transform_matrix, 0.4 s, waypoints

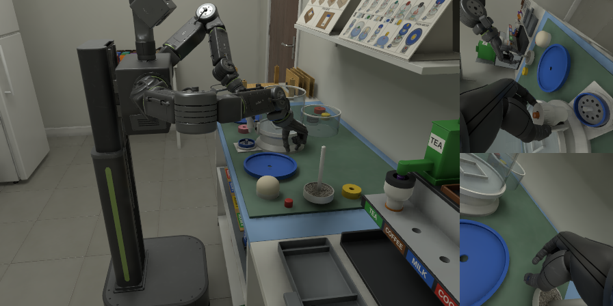R 502 -257 130, 0 0 -100, 95 32 0, 9, tips 13 24 105, 13 55 105, 6 36 62, -8 34 55, -18 34 49. L 420 26 146, 45 13 -88, -27 96 1, 20, tips 13 -16 105, 13 -61 105, 5 -38 53, -8 -36 47, -18 -35 43. Base. Camera 173 -1239 603, 12 89 -43, 99 -13 -1
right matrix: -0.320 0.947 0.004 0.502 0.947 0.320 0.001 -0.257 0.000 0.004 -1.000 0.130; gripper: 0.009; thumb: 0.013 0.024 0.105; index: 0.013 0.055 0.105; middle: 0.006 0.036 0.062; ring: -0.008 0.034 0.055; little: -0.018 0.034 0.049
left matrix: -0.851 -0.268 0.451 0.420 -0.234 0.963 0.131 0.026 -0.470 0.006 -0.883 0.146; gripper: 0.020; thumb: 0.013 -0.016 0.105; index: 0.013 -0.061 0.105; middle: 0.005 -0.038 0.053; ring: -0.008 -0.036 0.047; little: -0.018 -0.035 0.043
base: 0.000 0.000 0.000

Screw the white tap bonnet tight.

right matrix: -0.320 0.947 0.004 0.502 0.947 0.320 0.002 -0.257 0.000 0.004 -1.000 0.130; thumb: 0.013 0.023 0.105; middle: 0.006 0.036 0.063
left matrix: -0.857 0.226 0.463 0.420 0.199 0.974 -0.107 0.026 -0.475 0.000 -0.880 0.147; gripper: 0.005; thumb: 0.013 -0.027 0.102; index: 0.014 -0.049 0.103; ring: -0.008 -0.035 0.048
